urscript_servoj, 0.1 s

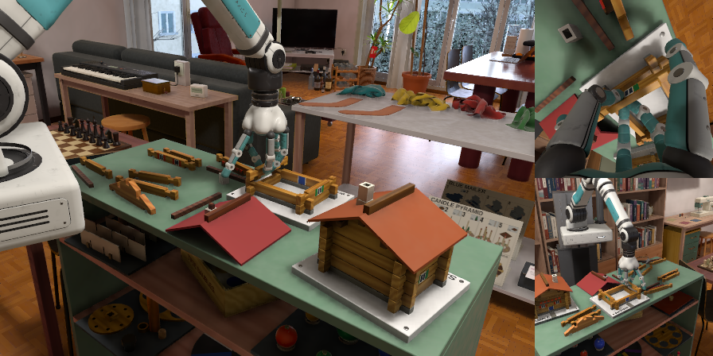R joints -17 40 95 -2 45 87, 611 164 74, 1 -2 -100, 35 -94 2, 9, tips 0 -13 146, 89 -29 145, 7 10 146, -7 10 146, -100 -33 140. Torso joints 722. Base. Camera 87 -694 470, 49 78 -39, 85 -52 3
servoj([-0.2961, 0.6957, 1.6498, -0.0300, 0.7936, 1.5267])
rq_move(240)
set_thumb([0.000, -0.013, 0.146])
set_index([0.089, -0.029, 0.145])
set_middle([0.007, 0.010, 0.146])
set_ring([-0.007, 0.010, 0.146])
set_little([-0.100, -0.033, 0.140])
set_torso([0.722])
set_base([0.000, 0.000, 0.0000])

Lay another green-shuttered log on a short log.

servoj([-0.2921, 0.7114, 1.6391, -0.0163, 0.7968, 1.5142])
rq_move(255)
set_thumb([0.000, 0.005, 0.134])
set_middle([0.002, -0.004, 0.137])
set_ring([-0.002, -0.003, 0.138])
set_little([-0.100, -0.032, 0.140])
set_base([0.000, 0.000, 0.0001])
